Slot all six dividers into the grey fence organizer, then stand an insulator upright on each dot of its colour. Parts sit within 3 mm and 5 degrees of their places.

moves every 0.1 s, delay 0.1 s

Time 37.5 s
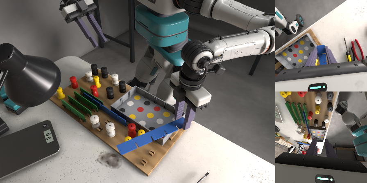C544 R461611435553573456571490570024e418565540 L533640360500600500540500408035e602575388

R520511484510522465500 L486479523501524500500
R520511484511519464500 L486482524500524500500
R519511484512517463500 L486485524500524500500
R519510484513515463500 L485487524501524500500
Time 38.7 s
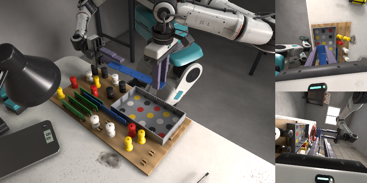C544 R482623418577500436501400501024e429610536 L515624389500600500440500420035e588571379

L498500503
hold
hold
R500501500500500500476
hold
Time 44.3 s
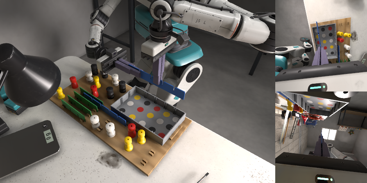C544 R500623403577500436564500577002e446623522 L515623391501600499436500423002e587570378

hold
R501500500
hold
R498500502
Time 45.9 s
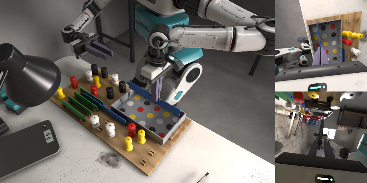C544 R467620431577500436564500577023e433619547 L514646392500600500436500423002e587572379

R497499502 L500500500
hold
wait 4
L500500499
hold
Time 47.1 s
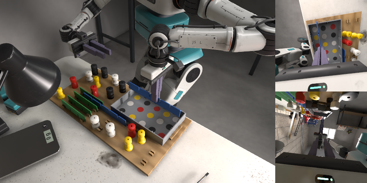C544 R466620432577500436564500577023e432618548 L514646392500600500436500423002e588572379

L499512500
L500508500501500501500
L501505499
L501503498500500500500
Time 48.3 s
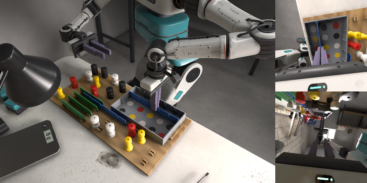C544 R466620432577500436564500577023e432618548 L514659392501600499436500423002e584573377

hold
hold
R498501506501500503500 L500500500500500500511
R496501514504500506500 L500499500
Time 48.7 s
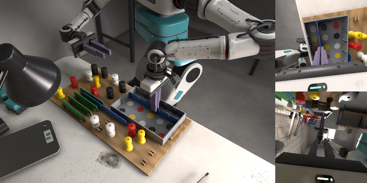C544 R466620432577500436564500577023e432618548 L514660392501600499436500423002e584574377

R491501527507500511500 L500493500500500501500
R487502540510500517500 L500486500
R484502551513499521500 L500476500501500501500
R481502557516498524500 L498471500
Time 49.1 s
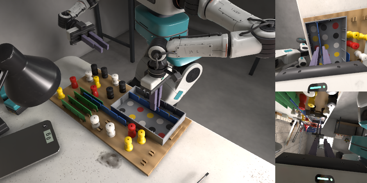C544 R461621446574524437564503577023e427610560 L514656392500600500436500423013e586573378

R479501560517498525500 L492478501
R479501561517497525500 L483487501
R478501562517496524500e500477517 L468492500e464494486
R477501562517496524500e504464529 L455494501e450491483
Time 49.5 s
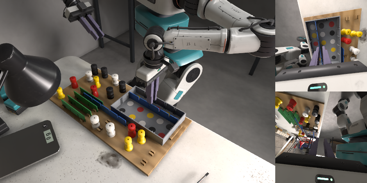C544 R452621473559564450560507580023e423591578 L508647392500600501436500423013e583572377

R476501563517497524500e506458529 L447494501
R476498564517496524500e509468526 L446498503500501500500
R477499564519495523500 L445501502
R476498562519496523500 L446502501
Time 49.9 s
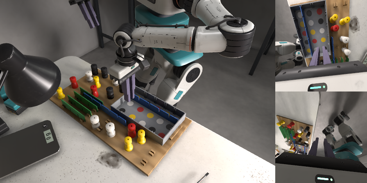C544 R442621500532590472553507584023e426577591 L485645393501600500436501423013e560569371

R478497557517496521500 L451504502
R481496549515496518500 L458505502
R486497535511497512500 L470507500
R492498521507498507500 L482508500
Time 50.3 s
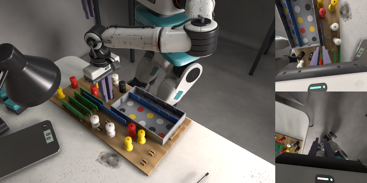C544 R434619523505600495548502588023e431571599 L465647394501600500436501424013e538569372

R497499509504499503500 L492507500e492500502
L498506499
R500500500501500500500 L500504499
hold
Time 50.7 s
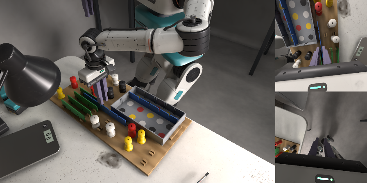C544 R432619527500600500547500588023e432570600 L462650394500600500436500423013e533570374

hold
L500506500
L500512500500501500500
L501517500
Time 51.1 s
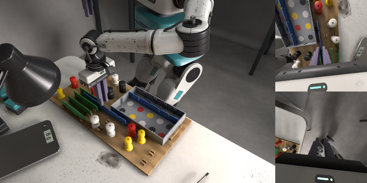C544 R432619527500600500547500588023e432570600 L462652394500600500436500424013e533570374

L500517500
L500515500
L500513500500500500487
L500509500
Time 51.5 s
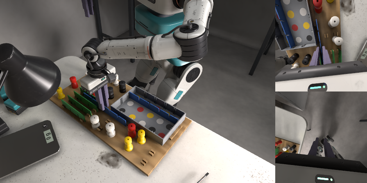C544 R432619527500600500547500588023e432570600 L462659394500600500435500424013e533573374

L501505500
hold
L500500500
hold
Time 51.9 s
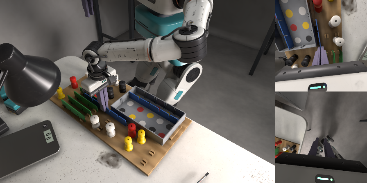C544 R432619527500600500547500588023e432570600 L462661394500600500435500424002e532575374

hold
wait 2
L500489500
L500478500
Re501500500 L500465500e503483499
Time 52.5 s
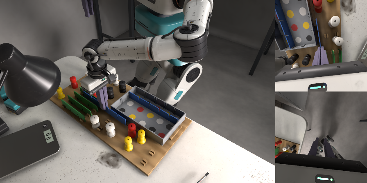C544 R432619527500600500547500588023e432570600 L462657394500600500435500424002e533574374

L501459500
L508469498
L518485496
L534494492500499500500
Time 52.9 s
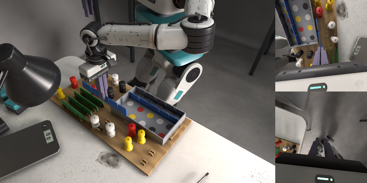C544 R432619527501600500547500588023e432570600 L465643393500600500435500424002e536568373

R500500500 L548496488
L556498487
L557500487
L552502488
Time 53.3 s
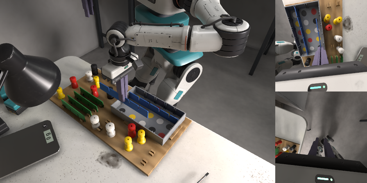C544 R432619527501600500547500588023e432570600 L486642388499600500436499423002e556568371

L544504489
L531506492
L519506496
L509506498
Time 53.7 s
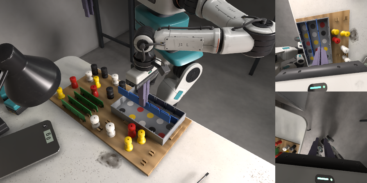C544 R432619527501600500547500588023e432570600 L503644384499600500436500423002e577571374

L503506499
L500504500
hold
hold
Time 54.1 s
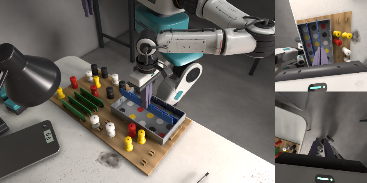C544 R432619527500600500547500588023e432570600 L504646383500600500436500423002e579571375

hold
L499506500501500501500
L499511500502500502500
L500511500502500502500
L500508500
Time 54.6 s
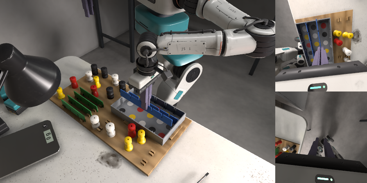C544 R432619527500600500547500588023e432570600 L504648384499600501436500424002e579572375

L500505499
L501504499
L501504499499500499500
L500506500498500498500
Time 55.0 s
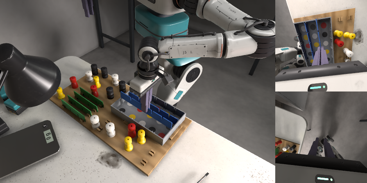C544 R432619527500600500547500588023e432570600 L504651383498600502436500423002e579572375

L500511500
L500515501499500499500
L500515500
L500512500
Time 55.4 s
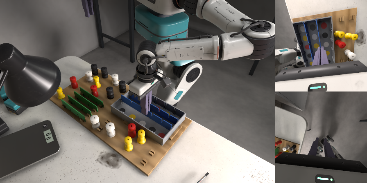C544 R432619527500600500547500588023e432570600 L504656383500600500436500423002e577573375

L499508500
L500505500
L500502500
hold
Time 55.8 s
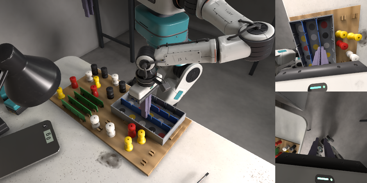C544 R432619527500600500547500588023e432570600 L504660383500600500436500423002e576573374

hold
L500501500500500500511
hold
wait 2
L500496500
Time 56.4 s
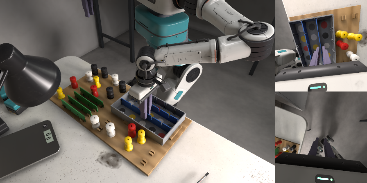C544 R432619527500600500547500588023e432570600 L504660383500600500436500423013e576573374

L500489500
L500481500
L500473500
L496474502
